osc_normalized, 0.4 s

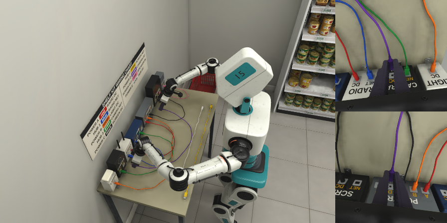R 619 -216 83, 36 -1 -93, 2 100 0, 11. L 617 271 82, 35 1 -93, -3 100 0, 11. Base. Camera 82 1013 1431, 26 -64 -72, -95 -31 -6

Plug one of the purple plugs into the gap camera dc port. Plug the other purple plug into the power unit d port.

[0.216, 0.022, -0.180, 0.004, 0.000, 0.026, 1.00, 0.216, -0.010, -0.178, -0.008, -0.011, -0.034, 1.00, 0.000, 0.000, 0.000]
